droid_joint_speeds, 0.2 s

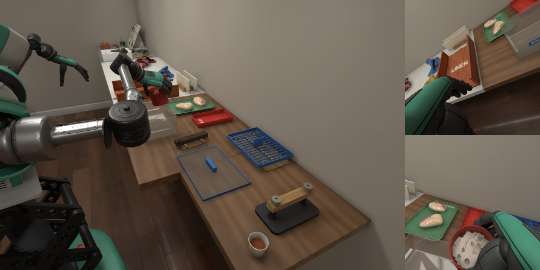R joints 97 30 -77 104 -135 82 -80, 586 0 207, 28 35 -89, 92 -36 15, 72, tips 15 4 124, 21 91 125, 4 91 125, -13 88 122, -27 88 109. L joints -12 62 59 135 79 -101 20, 345 392 202, 0 0 -100, -100 0 0, 96, tips 15 12 123, 21 -106 124, 4 -106 125, -13 -107 122, -28 -104 102. Torso joints 242. Base. Camera 132 -839 560, 55 64 -53, 76 -65 0

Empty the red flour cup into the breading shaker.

[0.03, -0.03, -0.03, -0.01, -0.02, 0.03, -0.05, 0.41, 0.000, 0.000, 0.000, 0.000, 0.000, 0.000, 0.000, 0.000, 0.000, 0.000, 0.000, 0.000, 0.000, 0.000, 0.000, 0.00, 0.00, 0.00, 0.00, 0.00, 0.00, 0.00, 0.00, 0.000, 0.000, 0.000, 0.000, 0.000, 0.000, 0.000, 0.000, 0.000, 0.000, 0.000, 0.000, 0.000, 0.000, 0.000, 0.000, 0.000, 0.000, 0.00]
